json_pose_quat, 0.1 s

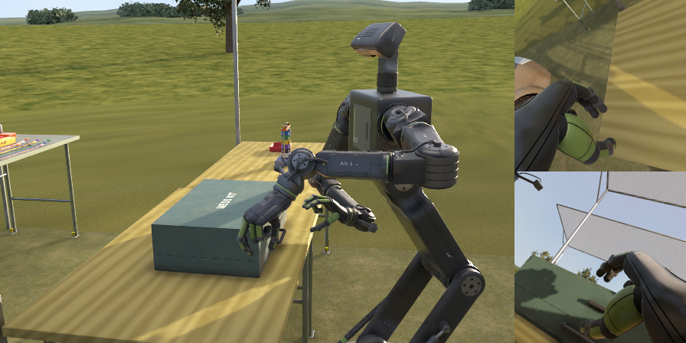R 262 -5 101, 93 24 -27, 27 7 96, 70, tips 15 4 125, 24 89 125, 6 89 126, -10 40 66, -22 39 60. L 489 438 193, 0 0 -100, -98 -22 0, 39, tips 15 -20 124, 23 -74 125, 6 -74 125, -10 -40 66, -21 -39 60. Base. Camera 643 1587 668, -13 -96 -24, -99 13 -2
{"right": {"position": [0.262, -0.005, 0.101], "rotation": [0.368, 0.488, 0.632, 0.476], "gripper": 0.070, "thumb": [0.015, 0.004, 0.125], "index": [0.024, 0.089, 0.125], "middle": [0.006, 0.089, 0.126], "ring": [-0.010, 0.040, 0.066], "little": [-0.022, 0.039, 0.060]}, "left": {"position": [0.489, 0.438, 0.193], "rotation": [0.001, 0.780, -0.625, -0.001], "gripper": 0.039, "thumb": [0.015, -0.020, 0.124], "index": [0.023, -0.074, 0.125], "middle": [0.006, -0.074, 0.125], "ring": [-0.010, -0.040, 0.066], "little": [-0.021, -0.039, 0.060]}, "base": [0.000, 0.000, 0.000]}

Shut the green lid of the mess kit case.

{"done": true}
